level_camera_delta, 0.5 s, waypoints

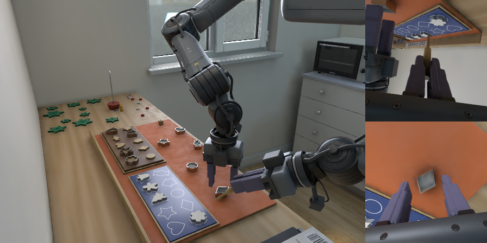R 96 451 634, 0 100 0, 94 0 -34, 49. L 114 367 510, -77 50 40, -46 0 -89, 11. Base. Camera 499, -1 39 92, 100 3 0

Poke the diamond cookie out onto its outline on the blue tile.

R500522500500500500500 L500500500500500500489 B500500500
